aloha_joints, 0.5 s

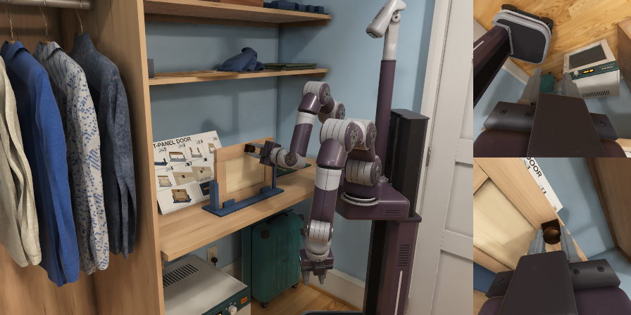R joints -50 26 18 115 95 -92 -88, 433 -88 1119, 70 -71 0, -28 -28 92, 30. L joints 54 30 38 100 21 30 22, 249 383 816, -3 -33 -94, 99 8 -6, 40. Torso joints 702. Base. Camera 466 1409 1514, 2 -96 -28, -100 -2 -1
[0.942, 0.531, 0.671, 1.739, 0.358, 0.516, 0.381, 0.42, -0.876, 0.451, 0.314, 1.999, 1.661, -1.607, -1.538, 0.32, 0.702, 0.000, 0.000, 0.000]

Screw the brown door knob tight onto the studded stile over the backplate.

[0.943, 0.535, 0.673, 1.736, 0.361, 0.513, 0.378, 0.42, -0.876, 0.393, 0.422, 1.932, 1.659, -1.606, -0.502, 0.00, 0.703, 0.000, 0.000, -0.001]
